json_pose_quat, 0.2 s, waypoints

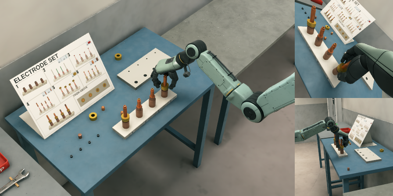R 702 -10 90, 0 -1 -100, 93 36 0, 40, tips 19 26 148, 31 86 150, 8 86 150, -13 49 79. Base. Camera -47 1037 1402, 43 -52 -74, -77 -63 0
{"arm": {"position": [0.702, -0.010, 0.090], "rotation": [0.002, 0.565, 0.825, -0.004], "gripper": 0.040, "thumb": [0.019, 0.026, 0.148], "index": [0.031, 0.086, 0.150], "middle": [0.008, 0.086, 0.150], "ring": [-0.013, 0.049, 0.079]}, "base": [0.000, 0.000, 0.000]}

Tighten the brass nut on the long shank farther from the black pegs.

{"arm": {"position": [0.702, -0.010, 0.091], "rotation": [0.000, 0.429, 0.903, 0.002], "thumb": [0.019, 0.027, 0.148]}}
